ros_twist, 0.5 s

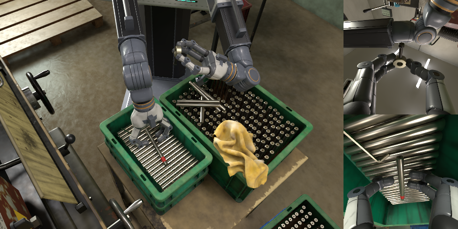R 716 76 866, 23 16 -96, -58 81 0, 25, tips 0 -21 130, 12 23 130, -12 20 131. L 564 134 1103, 18 -85 49, 97 23 5, 19, tips 0 18 144, 12 -18 146, -12 -19 146. Camera 1119 163 1617, -56 -5 -82, -12 99 3

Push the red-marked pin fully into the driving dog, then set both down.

right_twist: {linear: {x: 0.017, y: 0.014, z: 0.044}, angular: {x: -0.12, y: 0.16, z: 0.01}}
right_gripper: {position: 0.027}
right_thumb: {thumb_x: 0.000, thumb_y: 0.000, thumb_z: 0.000}
right_index: {index_x: 0.000, index_y: -0.004, index_z: -0.002}
right_middle: {middle_x: 0.000, middle_y: 0.000, middle_z: 0.000}
left_twist: {linear: {x: 0.000, y: 0.000, z: 0.000}, angular: {x: 0.00, y: 0.00, z: 0.00}}
left_gripper: {position: 0.005}
left_thumb: {thumb_x: 0.000, thumb_y: 0.000, thumb_z: 0.000}
left_index: {index_x: 0.000, index_y: 0.000, index_z: 0.000}
left_middle: {middle_x: 0.000, middle_y: 0.000, middle_z: 0.000}
